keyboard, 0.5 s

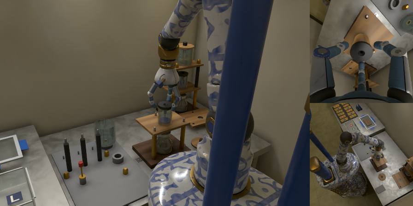R 55 443 916, 0 100 0, -66 0 75, 69, tips 0 -42 146, 37 21 147, -36 21 146. Base. Camera 676, 1 43 90, 100 -3 0

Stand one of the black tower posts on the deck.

> a58 r36 s23 q5 x23 thumb 0 11 0 index -12 -7 0 middle 10 -6 0
